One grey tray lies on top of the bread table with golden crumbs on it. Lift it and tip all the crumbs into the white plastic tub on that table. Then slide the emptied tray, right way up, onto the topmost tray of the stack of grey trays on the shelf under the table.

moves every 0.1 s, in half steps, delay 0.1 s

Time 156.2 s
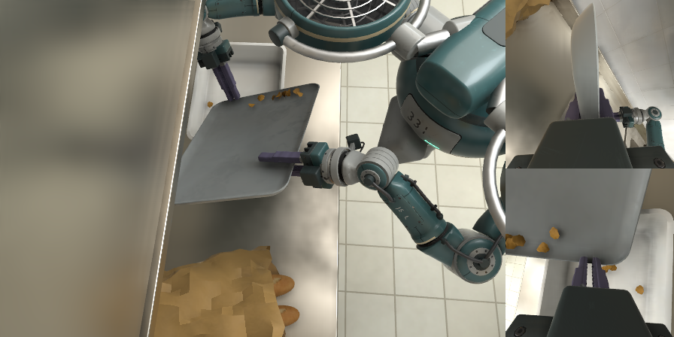C567 R478765412531581451408538504007e515713442 L498721347418549529468418548018e587713298

R491480505
hold
hold
hold
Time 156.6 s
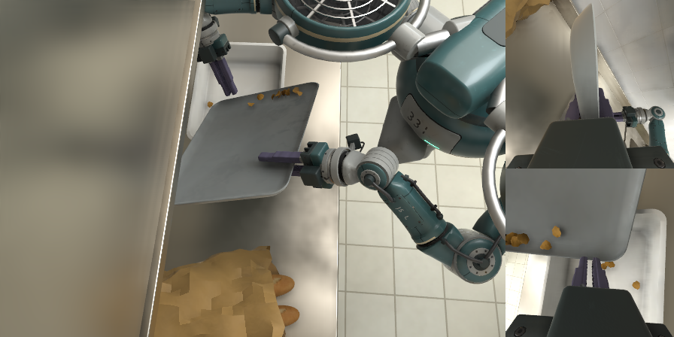C567 R477762414531581451408538504007e513712441 L498721347418549529468418548018e587713298

R500500500
hold
R499498498 L498498501
R498484475503498501500 L482504498503498503500
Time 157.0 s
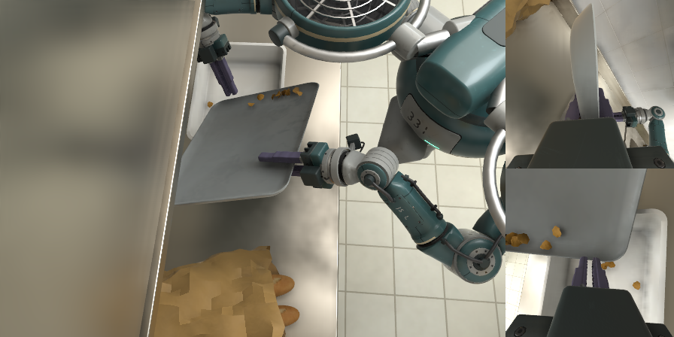C567 R477763414532581451408538503007e513712441 L498721347418549529468418548018e587713298

R496464446504498505500 L462512495506496506500
R493452428505498507500 L450518490507496508500
R495452425506498506500 L449518493507496508500
R501480438504498505500 L464514494506496506500
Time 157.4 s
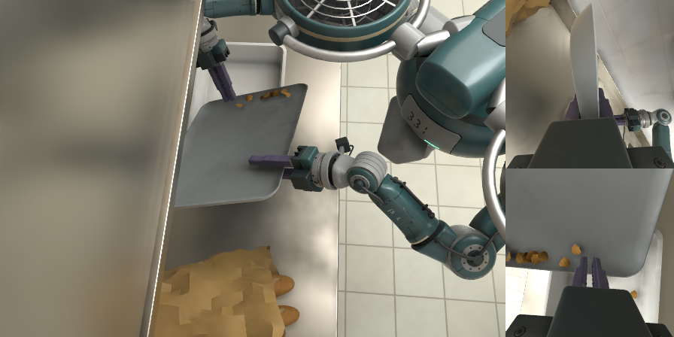C567 R476757405530583453406535503007e513711441 L491724347416546528469416545018e585715300

R510520458
R516538490
R511530519
R508520540
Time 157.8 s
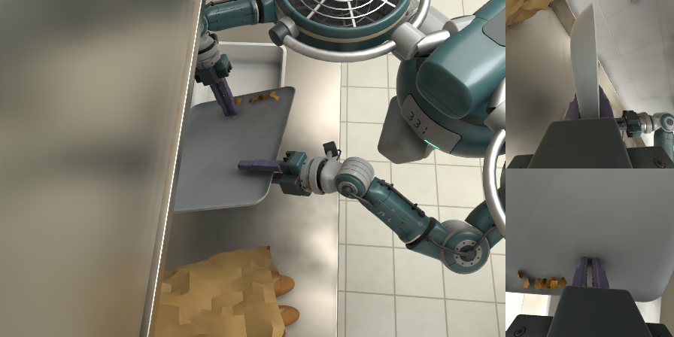C567 R478758396529585455406533503007e513714439 L487726346415545527470415544018e584716302

R508518542e515490531
R505512537e510488522
R502504529
R498496524
